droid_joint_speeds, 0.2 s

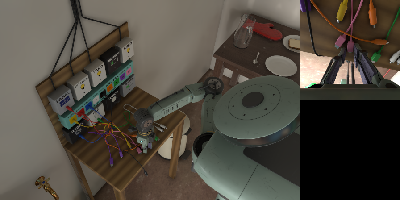R joints 69 96 -84 139 100 -91 -124, 532 1 19, -3 -1 -100, 24 -97 1, 22. Torso joints 604. Base. Camera 81 568 1250, 39 -51 -77, -80 -60 0

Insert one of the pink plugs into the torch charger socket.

[0.01, 0.00, 0.00, 0.00, -0.01, 0.00, -0.02, 1.00, 0.002, 0.000, 0.000, 0.00]
